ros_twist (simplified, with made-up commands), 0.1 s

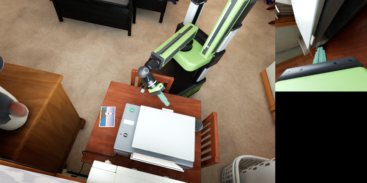R 498 361 142, -22 84 -50, 13 -48 -87, 0. Camera 983 625 1053, -34 -41 -85, -84 54 8

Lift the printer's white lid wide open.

twist: {linear: {x: -0.001, y: 0.000, z: -0.015}, angular: {x: 0.00, y: 0.00, z: 0.00}}
gripper: {position: 0.000}
